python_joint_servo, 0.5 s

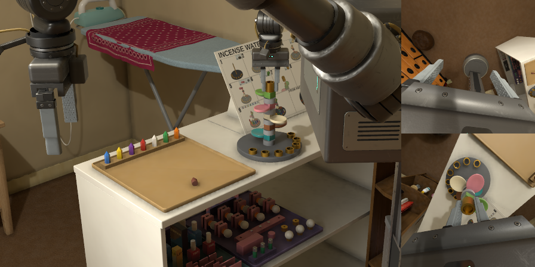R joints 69 109 -100 90 -60 7 165, 153 -740 992, 0 0 -100, 100 -5 0, 28. L joints 136 26 -130 91 -74 40 146, 548 285 1301, 0 0 -100, 0 -100 0, 110. Torso joints 876. Camera 310 1188 1688, 3 -91 -40, -100 -2 -3
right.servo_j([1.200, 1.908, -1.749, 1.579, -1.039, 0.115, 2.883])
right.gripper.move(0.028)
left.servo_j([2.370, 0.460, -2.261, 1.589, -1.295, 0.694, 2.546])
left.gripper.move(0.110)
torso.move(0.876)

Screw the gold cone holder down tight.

right.servo_j([1.177, 1.909, -1.735, 1.581, -1.031, 0.123, 2.766])
right.gripper.move(0.043)
